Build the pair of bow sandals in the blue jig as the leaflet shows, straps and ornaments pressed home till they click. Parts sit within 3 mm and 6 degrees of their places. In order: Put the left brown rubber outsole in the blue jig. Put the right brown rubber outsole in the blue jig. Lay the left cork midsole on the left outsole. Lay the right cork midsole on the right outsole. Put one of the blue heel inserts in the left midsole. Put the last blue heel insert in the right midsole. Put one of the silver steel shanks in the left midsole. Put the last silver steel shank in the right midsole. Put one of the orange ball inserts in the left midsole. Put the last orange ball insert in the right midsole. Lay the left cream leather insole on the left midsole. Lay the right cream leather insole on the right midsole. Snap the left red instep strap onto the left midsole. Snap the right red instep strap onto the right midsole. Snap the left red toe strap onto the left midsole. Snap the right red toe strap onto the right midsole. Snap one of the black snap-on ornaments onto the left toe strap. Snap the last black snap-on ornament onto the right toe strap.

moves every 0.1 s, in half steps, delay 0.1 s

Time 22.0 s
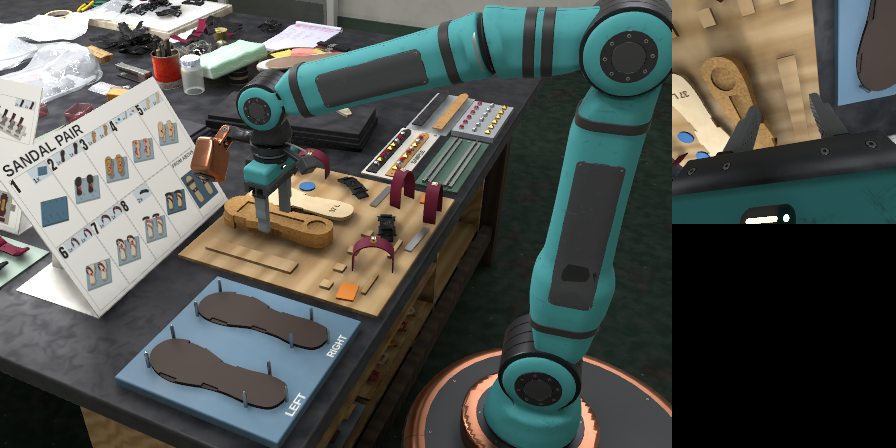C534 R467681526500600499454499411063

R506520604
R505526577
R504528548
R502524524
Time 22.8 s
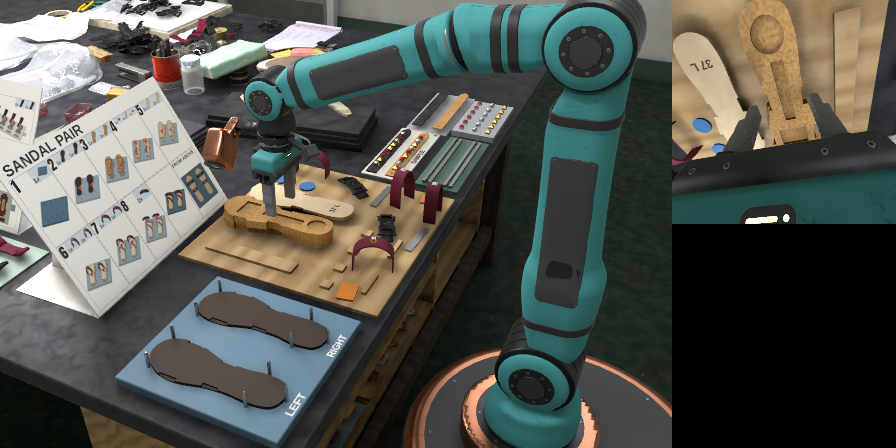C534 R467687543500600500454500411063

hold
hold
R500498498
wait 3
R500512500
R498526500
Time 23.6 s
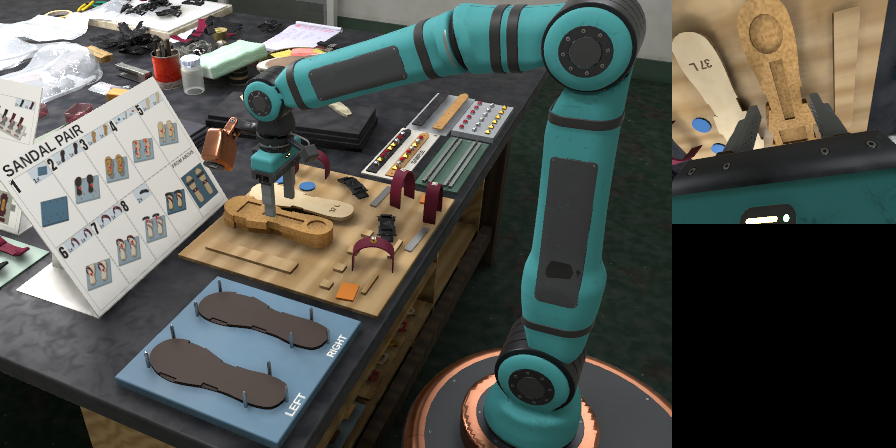C534 R467688543500600500454500411063

R498538499
R500536498
R501526498
R502516500
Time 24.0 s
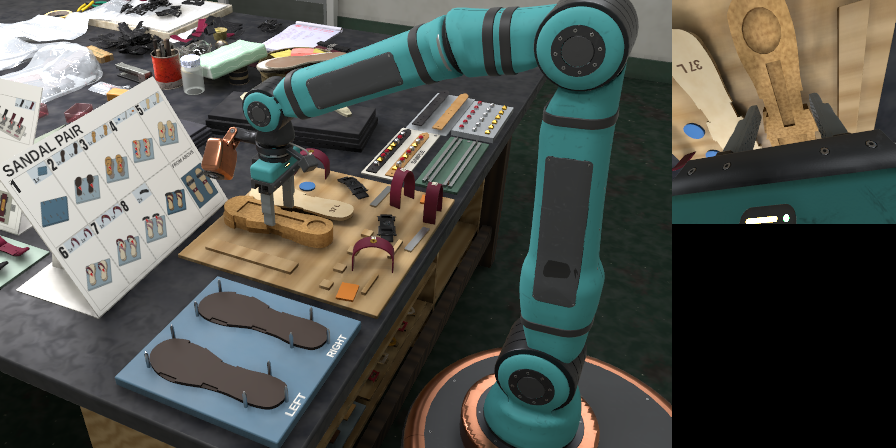C534 R467694543500600500454500411063

hold
R502502500500500502491
hold
R502498500500500500491
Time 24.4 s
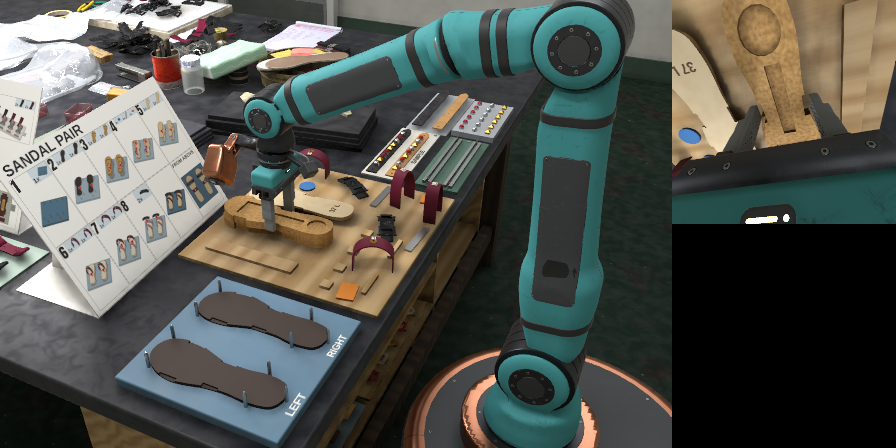C534 R467696543500600500454500411054

hold
R502498500500500500491
hold
R502496500
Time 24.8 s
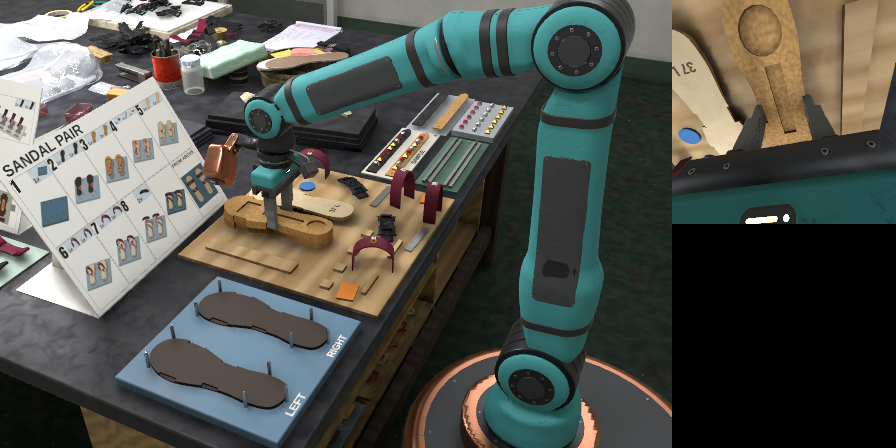C534 R467696543500600500454500411047

R500484500
R501470496
R498454476
R493446448
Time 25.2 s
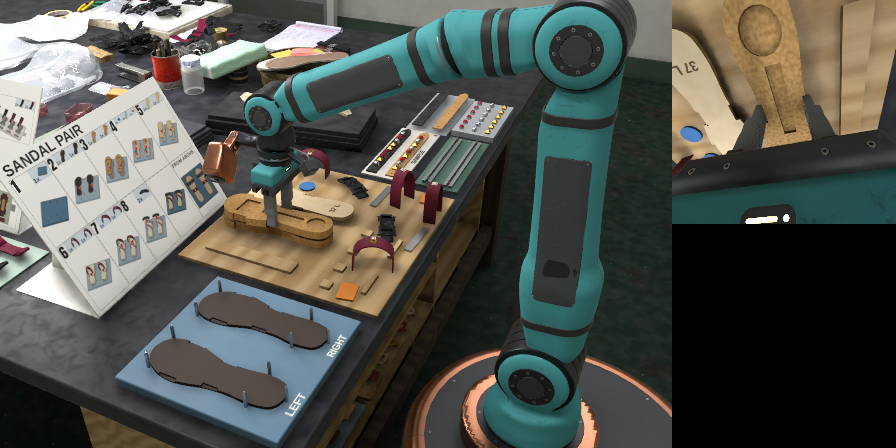C534 R467693543500600500454500411047

R484448411
R478458382
R475468362
R476476356
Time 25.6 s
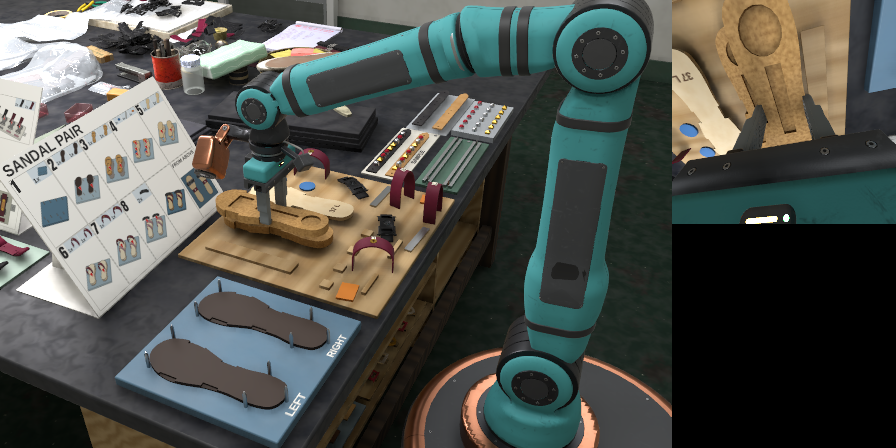C534 R463684527500600501454501411047

R475484354
R475488354
R475492352
R475494352
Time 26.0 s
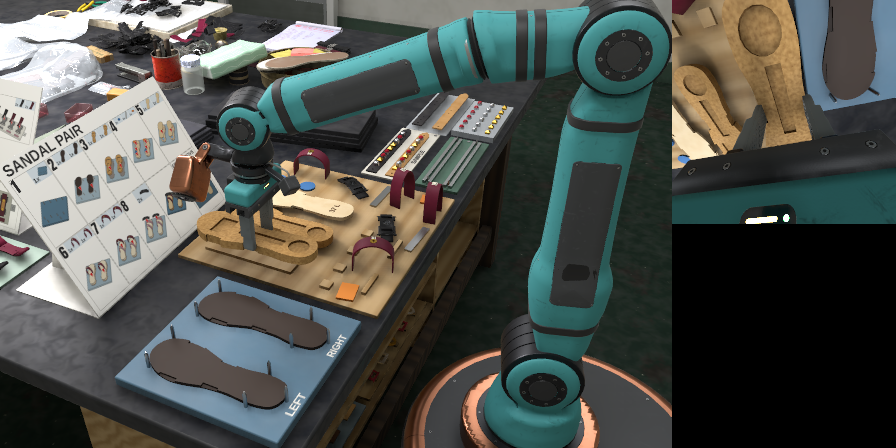C534 R459682500500600501454501411047

R475498354
R473502354
R473508354
R474512356
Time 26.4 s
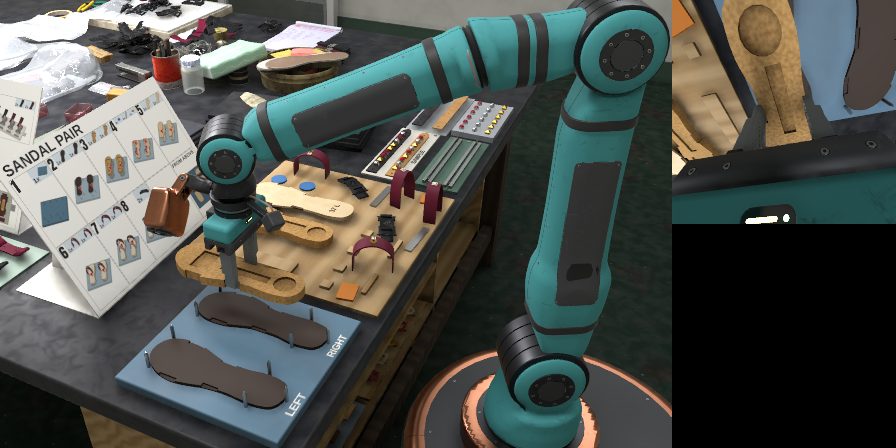C534 R454682474500600501454501411047

R478518365
R480522379
R484526405
R489526433
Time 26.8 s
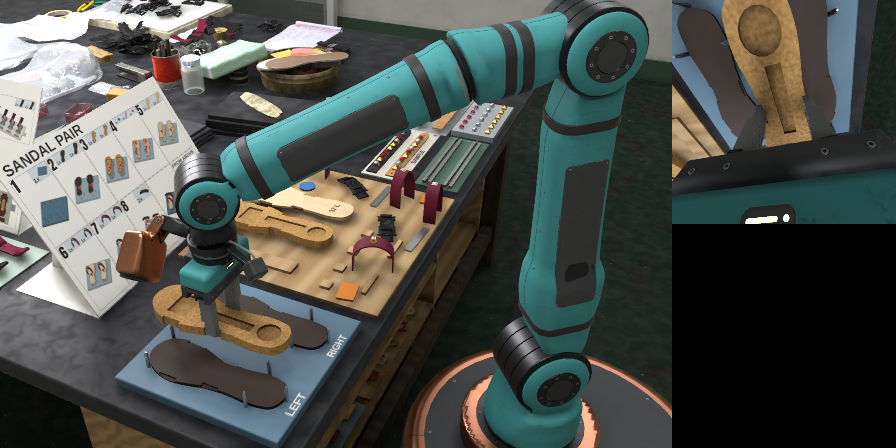C534 R449685450500600501454501411047

R494524460
R499520480
hold
hold
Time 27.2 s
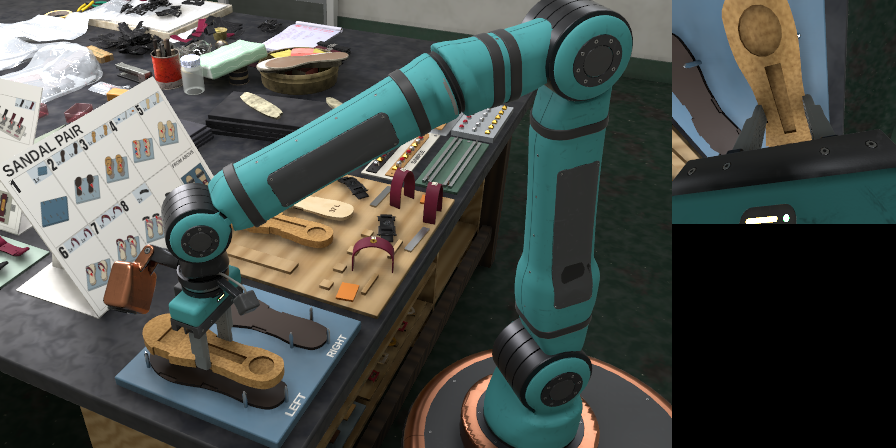C534 R448690443500600500454500411047

hold
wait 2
R500498502
hold
hold
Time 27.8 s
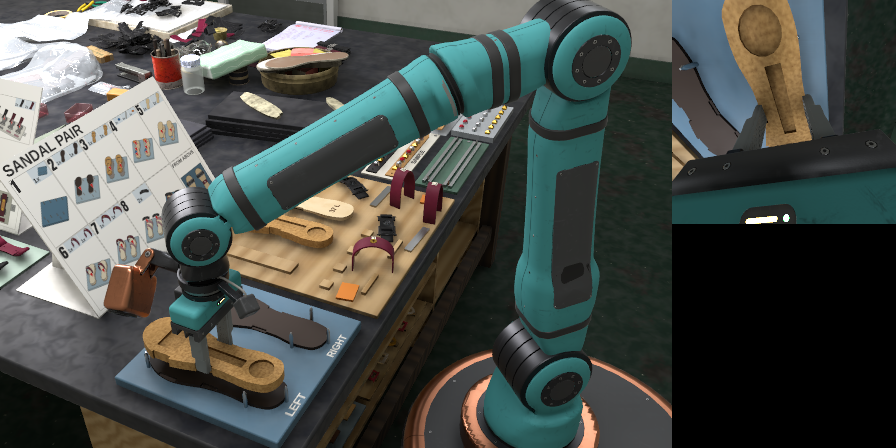C534 R448690443500600500454500411047

R502496501
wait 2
R507502502
R509508502502500500500
R509514502
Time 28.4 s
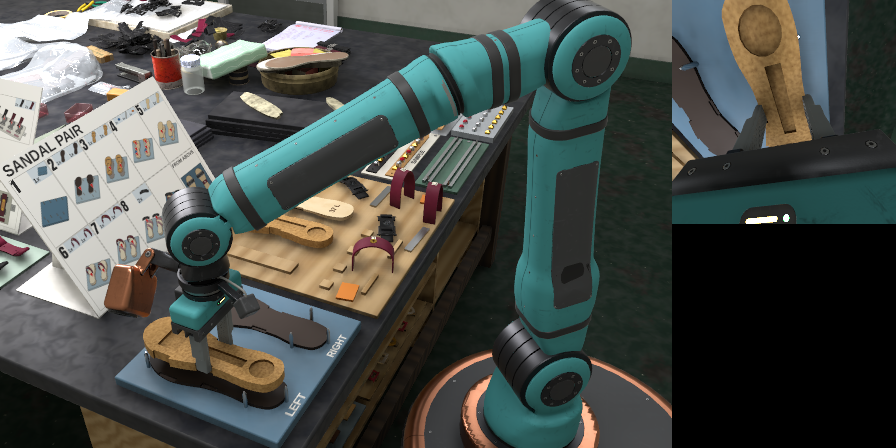C534 R448691443500600500454500411047

R504518501
R502526501
R502530501
R502524501
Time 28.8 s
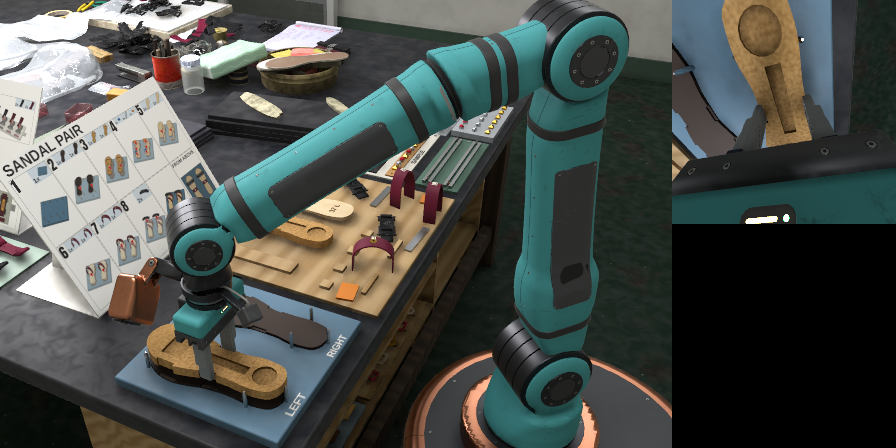C534 R449696443500600501454501411047

R502512501
R502502501
hold
hold
R502498501500500500510
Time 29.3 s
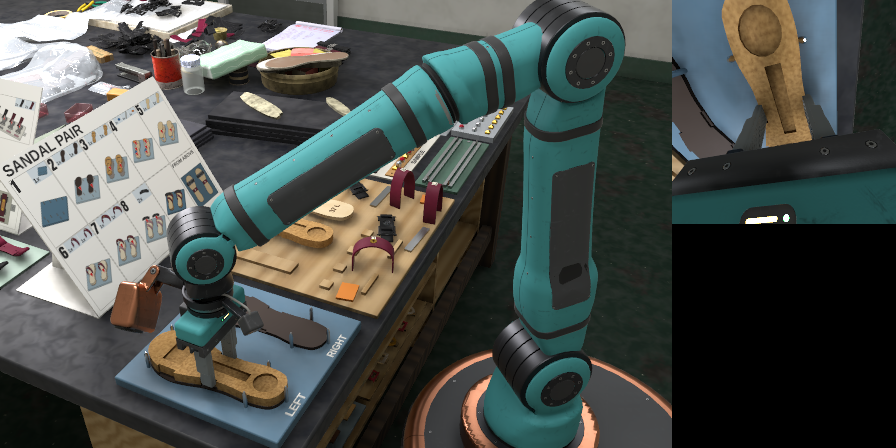C534 R449698443500600501454501411047

R502498501500500500508
hold
R502498500
R502488500
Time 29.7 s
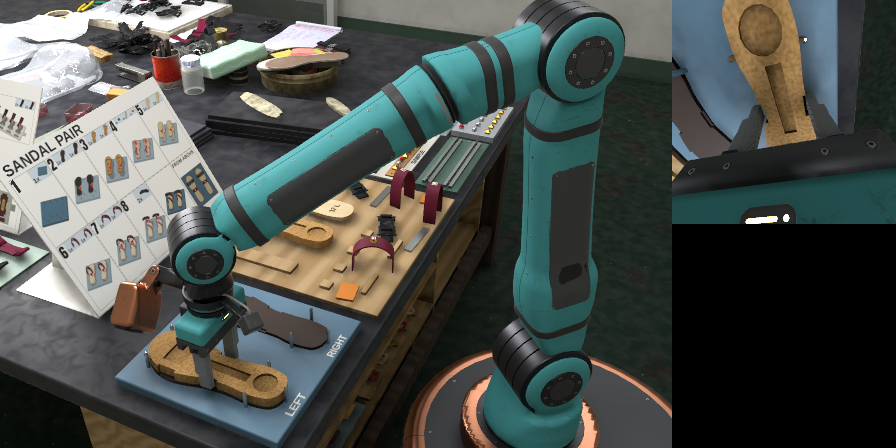C534 R449698443500600501454501411055

R502472500
R503456512500500500509
R508448531
R513450561
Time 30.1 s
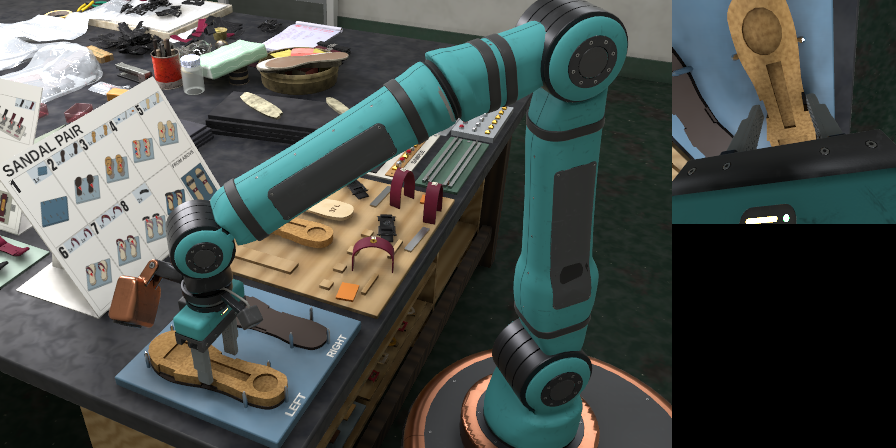C534 R449693444500600501454501411064

R519456592
R524464618
R525472630
R527478631
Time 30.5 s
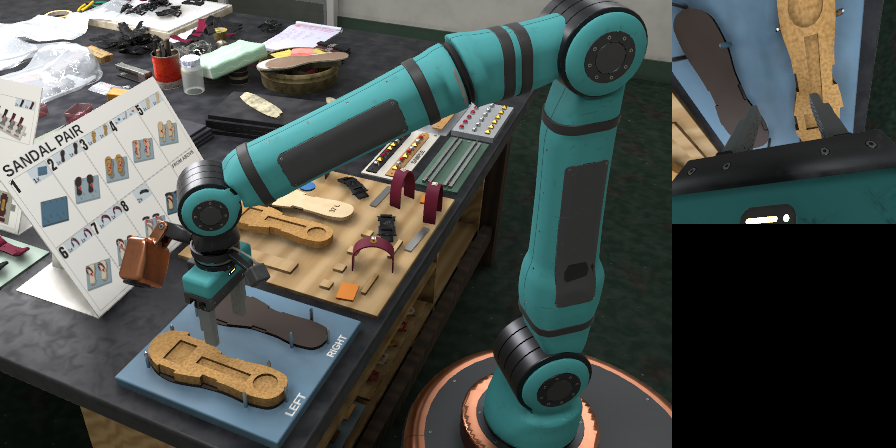C534 R452686461500600500454500411064

R527484633
R527488633
R526490636
R526494634
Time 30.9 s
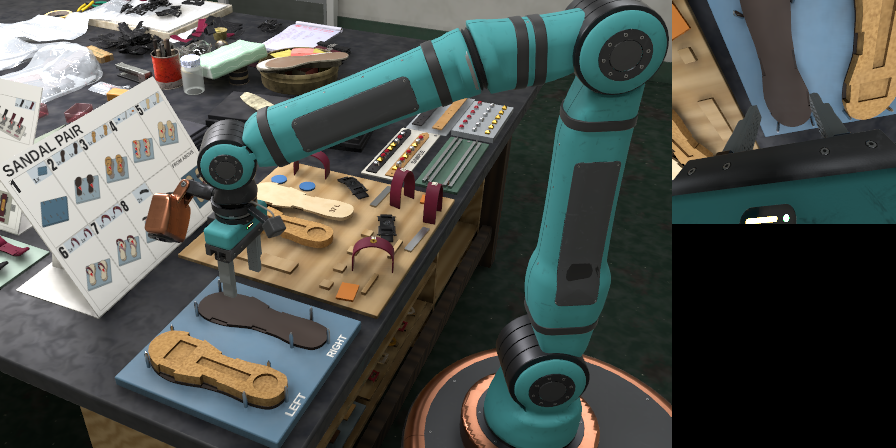C534 R457683485500600500454500411064

R526496634
R527500633
R528504635
R527508633
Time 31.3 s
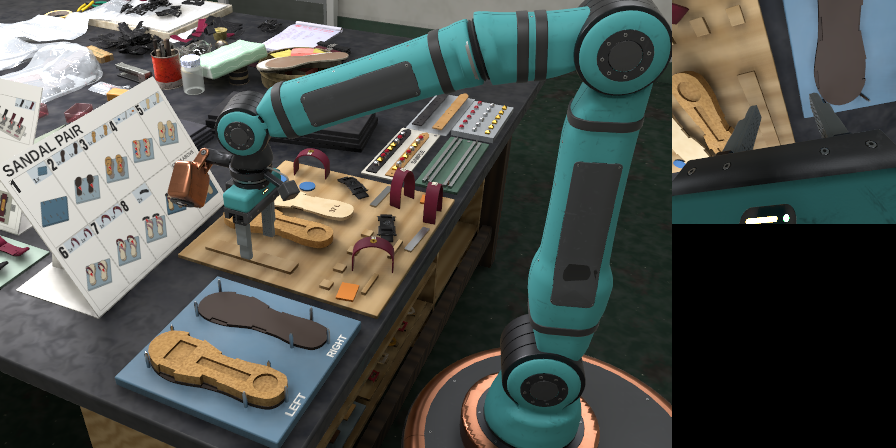C534 R461683509500600500454500411064

R525512632
R523516624
R522520612
R519524590
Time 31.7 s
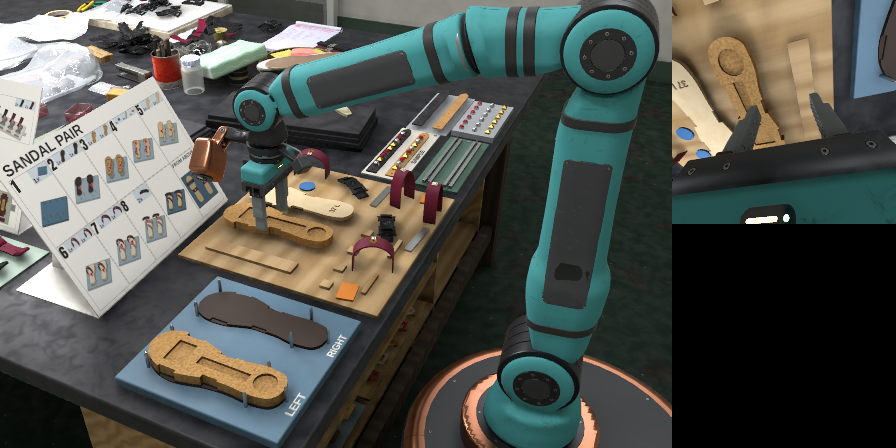C534 R465685532500600500454500411064

R515526566
R508524541
R505520521
R502514510
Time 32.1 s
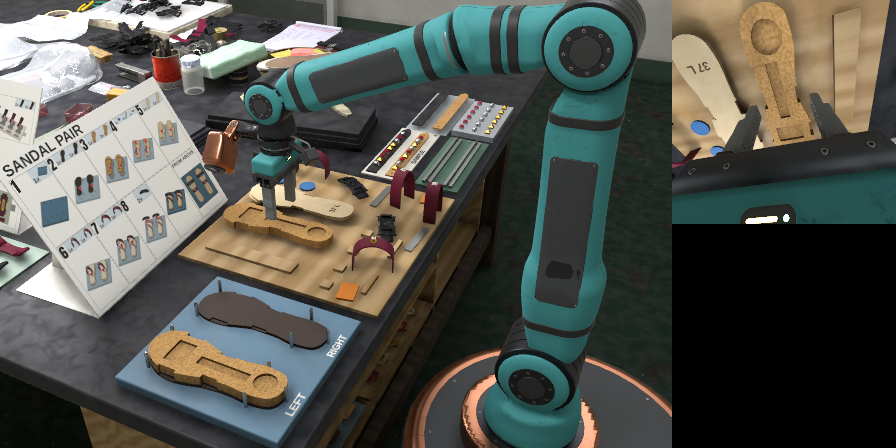C534 R468690544500600500454500411064

hold
hold
hold
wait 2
R501498498
